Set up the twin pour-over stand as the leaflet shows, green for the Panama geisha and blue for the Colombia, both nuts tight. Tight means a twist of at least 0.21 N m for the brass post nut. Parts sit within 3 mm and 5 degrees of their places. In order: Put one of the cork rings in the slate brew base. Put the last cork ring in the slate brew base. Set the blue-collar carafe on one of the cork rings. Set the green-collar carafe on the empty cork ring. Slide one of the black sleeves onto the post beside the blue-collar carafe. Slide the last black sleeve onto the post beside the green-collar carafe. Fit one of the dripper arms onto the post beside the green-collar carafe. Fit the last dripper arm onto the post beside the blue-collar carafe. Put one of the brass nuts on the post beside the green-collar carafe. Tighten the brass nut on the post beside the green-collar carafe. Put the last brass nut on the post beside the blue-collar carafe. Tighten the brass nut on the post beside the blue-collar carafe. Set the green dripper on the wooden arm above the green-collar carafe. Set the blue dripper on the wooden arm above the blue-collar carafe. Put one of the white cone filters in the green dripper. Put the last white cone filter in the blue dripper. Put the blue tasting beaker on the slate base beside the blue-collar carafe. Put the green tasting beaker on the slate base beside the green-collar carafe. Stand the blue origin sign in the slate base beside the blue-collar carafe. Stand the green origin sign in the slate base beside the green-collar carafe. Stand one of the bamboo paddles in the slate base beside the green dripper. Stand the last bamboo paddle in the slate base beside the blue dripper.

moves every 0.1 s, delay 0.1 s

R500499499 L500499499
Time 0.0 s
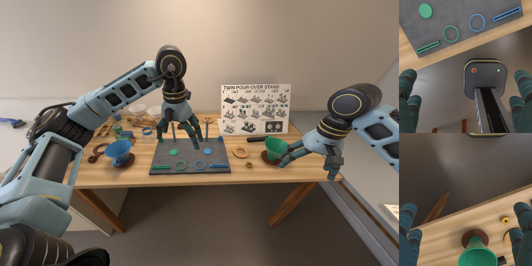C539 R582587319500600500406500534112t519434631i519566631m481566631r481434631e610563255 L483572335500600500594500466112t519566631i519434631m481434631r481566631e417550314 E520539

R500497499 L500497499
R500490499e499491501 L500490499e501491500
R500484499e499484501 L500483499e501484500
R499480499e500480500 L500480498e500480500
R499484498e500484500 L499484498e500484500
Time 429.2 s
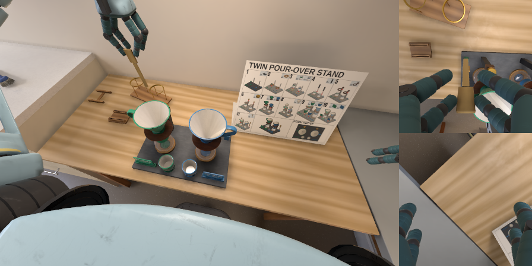C558 R620579272500600500436500577112t519434631i519566632m481566632r481434631e622547200 L451550358499600499599501483030t518523631i519477632m481482632r481519632e406521300 E512557

L572491476499501499500e538486513
L573496476498501499500e540488512
L574499475
L574500476499501499500
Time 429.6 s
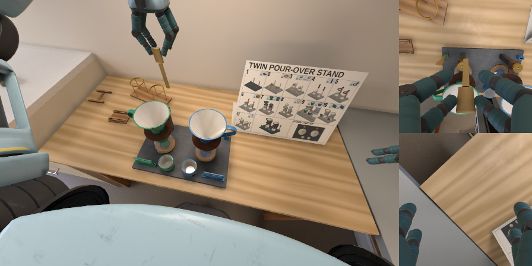C558 R620579272500600500436500577112t519434631i519566632m481566632r481434631e622547199 L474547351499600498598501482030t518523631i519477632m481482632r481519632e418516304 E512557

L574500476499501499500
L574501476
L574502476499501499500
L573506476
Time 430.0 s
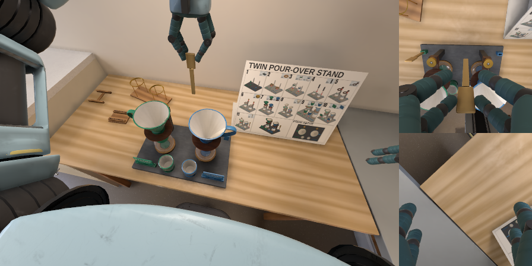C558 R620579272500600500436500577112t519434631i519566632m481566632r481434631e622547199 L497547344499600497598501481030t518523631i519477632m481482632r481519632e433513307 E512557

L570514477499501499500
L565523478e553506498
L555537482500501499500
L544550485500501499500
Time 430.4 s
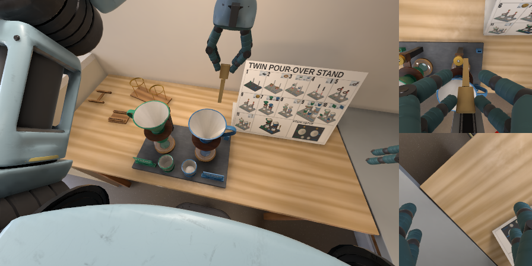C558 R620579272500600500436500577112t519434631i519566632m481566632r481434631e622547199 L519551337498600496598501480030t518523631i519477632m481482632r481519632e450513308 E512557

L530562490
L519569494499501499500
L509569497
L503564498
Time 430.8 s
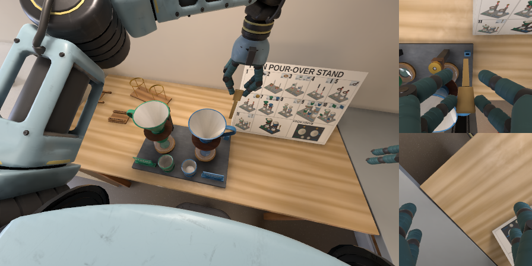C558 R620579273500600500436500577112t519434631i519566632m481566632r481434631e622547200 L529570334498600495598501479030t518523631i519477632m481482632r481519632e458519309 E512557

L500553499500501499500
L499541499
L499528499
L498518499
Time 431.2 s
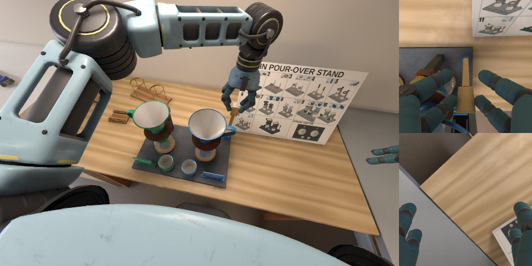C558 R620579272500600500436500577112t519434631i519566632m481566632r481434631e622547199 L530586334498600494598500478030t518523631i519477632m481482632r481519632e458527312 E512557

hold
hold
hold
hold
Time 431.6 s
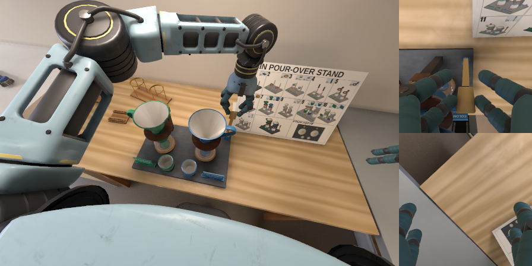C558 R620579272500600500436500577112t519434631i519566632m481566632r481434631e622547199 L530590334499600495598500478030t518523631i519477632m481482632r481519632e458529313 E512557

L499500499497500500500
L500500500494500501500
L500501501491499501500
L500501501491499502500
L499501501493499501500
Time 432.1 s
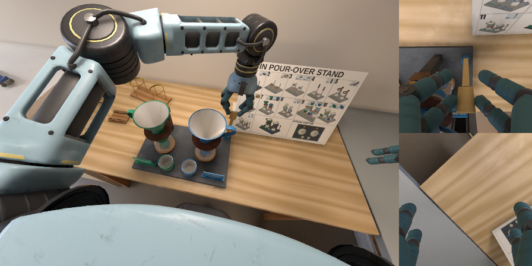C558 R620579272500600500436500577112t519434631i519566632m481566632r481434631e622547200 L530590334498599488598500479030t518523631i519477632m481482632r481519632e460531313 E512557

hold
hold
L498499499
hold
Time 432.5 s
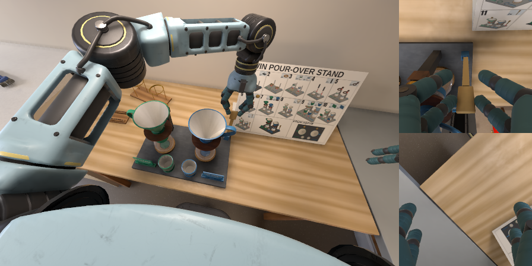C558 R620579272500600500436500577112t519434631i519566632m481566632r481434631e622547199 L530590334497599484598499479030t518523631i519477632m481482632r481519632e461532313 E512557

hold
hold
hold
hold
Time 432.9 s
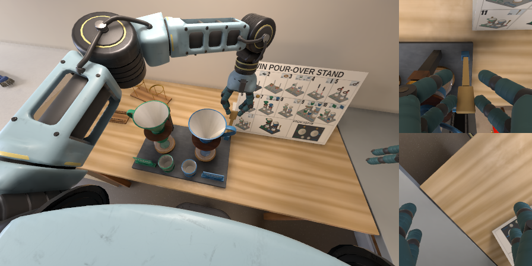C558 R620579272500600500436500577112t519434631i519566632m481566632r481434631e622547199 L530590334497599484598499479030t518523631i519477632m481482632r481519632e461532313 E512557

L498499499
hold
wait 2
L498500497
L497500496
